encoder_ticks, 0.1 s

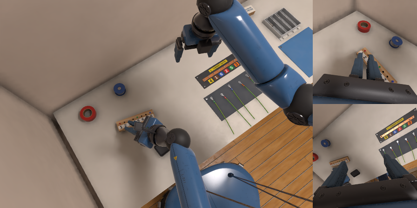R joints -24 33 84 1 -114 -144, 576 3 272, 5 3 -100, -21 -98 -4, 94. L joints -12 -8 87 -52 -53 -105, 497 268 69, 61 51 -61, 64 -77 0, 15. Torso joints 805. Camera 267 267 876, 32 -14 -94, -41 -91 0
1780,2425,3000,2054,755,410,94,1909,1952,3036,1460,1443,857,15,805

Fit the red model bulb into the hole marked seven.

1780,2425,3000,2054,755,410,94,1952,1987,2983,1460,1488,842,15,805
